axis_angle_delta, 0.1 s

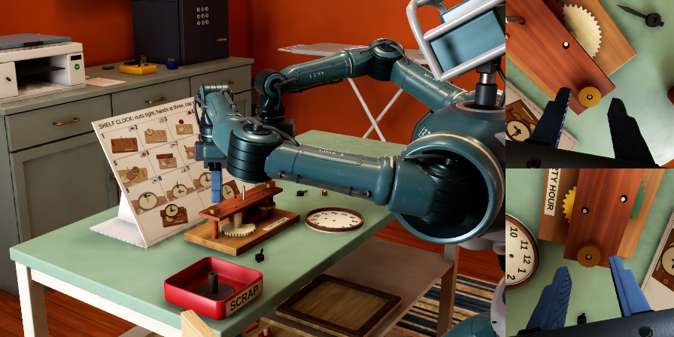R 519 -109 123, 0 0 -100, 96 30 0, 39. L 547 99 124, 0 0 -100, -46 89 0, 39. Base. Camera -140 1253 604, 44 -85 -30, -89 -46 0

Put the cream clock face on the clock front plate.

right position: 0.0 -1.3 0.5; rotation: 0.00 0.00 1.00 8.5; gripper: 3.3
left position: -1.4 -1.5 0.4; rotation: 0.00 0.00 1.00 9.0; gripper: 1.7
base: 0.0 0.0 0.0
